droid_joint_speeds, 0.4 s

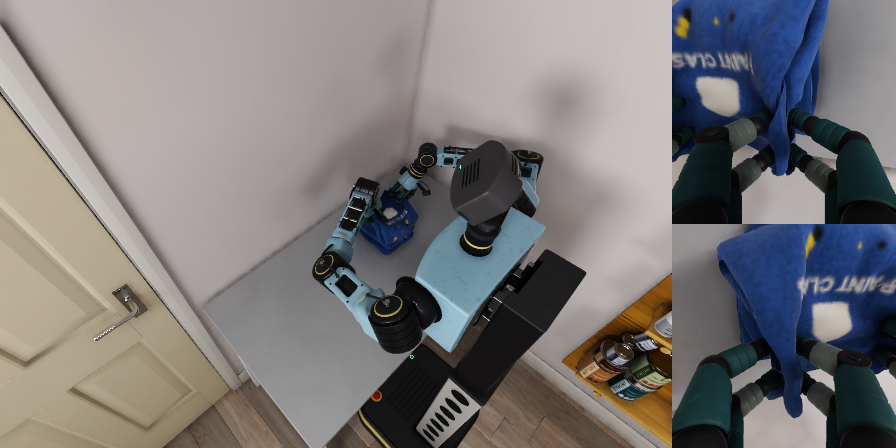R joints 35 74 -45 112 81 -67 -54, 464 -294 132, 23 28 -93, 6 95 30, 3, tips 18 -10 128, 19 10 129, -19 11 130, -19 -8 128. L joints 60 -5 -70 72 53 -79 -31, 481 -158 132, 16 -33 -93, 18 94 -30, 4, tips 19 10 128, 19 -11 129, -19 -10 129, -19 8 128. Torso joints 741. Base. Camera -90 547 1146, 47 -44 -76, -69 -72 -2

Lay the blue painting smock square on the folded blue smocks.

[0.04, -0.08, -0.01, -0.11, 0.03, -0.07, -0.06, 1.00, 0.000, 0.000, 0.000, 0.000, 0.000, 0.000, 0.000, 0.000, 0.000, 0.000, 0.000, 0.000, 0.02, -0.05, 0.01, -0.12, 0.04, 0.01, -0.08, 1.00, 0.000, 0.000, 0.000, 0.000, 0.000, 0.000, 0.000, 0.000, 0.000, 0.000, 0.000, 0.000, 0.000, 0.000, 0.000, 0.000]
